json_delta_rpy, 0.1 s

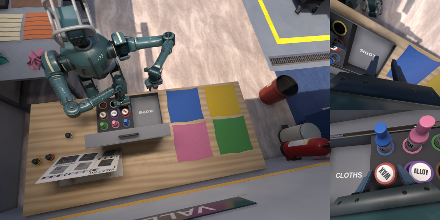R 409 79 70, 59 -5 -80, -8 -100 0, 66. L 365 319 205, 2 -1 -100, 1 100 -1, 36. Base. Camera 829 85 1287, -25 22 -94, 41 91 10

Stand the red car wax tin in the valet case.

{"right": {"position": {"x": -2.3, "y": 0.0, "z": 8.0}}}
